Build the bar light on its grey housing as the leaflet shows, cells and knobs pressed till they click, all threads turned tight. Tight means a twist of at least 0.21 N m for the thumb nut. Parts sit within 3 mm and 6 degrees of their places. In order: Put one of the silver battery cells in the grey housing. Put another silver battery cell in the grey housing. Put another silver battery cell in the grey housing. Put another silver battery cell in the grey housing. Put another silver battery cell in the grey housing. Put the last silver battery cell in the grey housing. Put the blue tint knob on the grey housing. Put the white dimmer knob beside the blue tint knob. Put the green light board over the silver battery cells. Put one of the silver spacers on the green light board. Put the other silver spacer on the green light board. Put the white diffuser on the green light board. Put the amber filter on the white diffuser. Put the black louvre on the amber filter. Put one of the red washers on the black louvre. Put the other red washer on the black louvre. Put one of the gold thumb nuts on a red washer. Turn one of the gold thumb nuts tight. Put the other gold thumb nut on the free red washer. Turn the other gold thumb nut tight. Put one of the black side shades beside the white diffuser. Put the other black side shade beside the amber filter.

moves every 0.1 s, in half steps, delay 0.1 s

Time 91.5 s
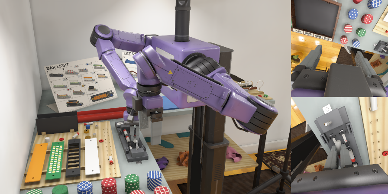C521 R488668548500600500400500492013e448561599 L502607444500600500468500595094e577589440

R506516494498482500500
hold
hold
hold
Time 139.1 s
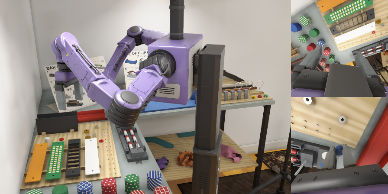C521 R451669608501600500436500577021e492571669 L430607507500600500538500592094e488590453

R495502478 L515498491 B500500490
R497502480500494500500 L515496491500498500500 B500500492
R497500484 L515496491 B500500494
R499500486500496500500 L515498489 B500500495
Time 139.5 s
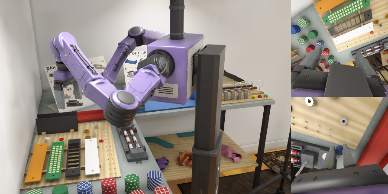C521 R451669607500600500435500576021e493571667 L428607509500600501539499592094e485591454

R499500488500496500500 L515498489 B500500496
R501500490 L515498489
R500500492 L515498489500498500500
R502502492500498500500 L515498491
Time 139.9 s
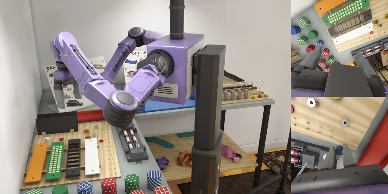C521 R450669606500600500434500575021e493572666 L428607509500600500540500592094e485591455

R502502494 L515498491
R502502496
R502500498
hold
